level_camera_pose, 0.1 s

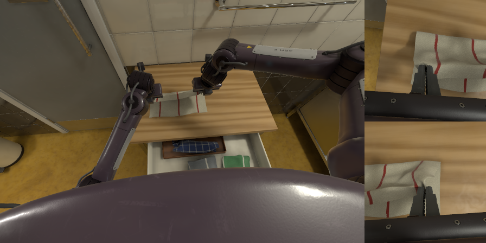R 91 558 467, -9 91 40, 99 3 15, 2. L -140 559 423, -4 92 40, 99 -1 13, 2. Base. Camera 784, 0 88 47, 100 0 0
R523639367491591540599503515002 L465640356496592540599499513002 B500500500

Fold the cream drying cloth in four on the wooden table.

R523643363491591540599503515004 L465643352496592540599499513003
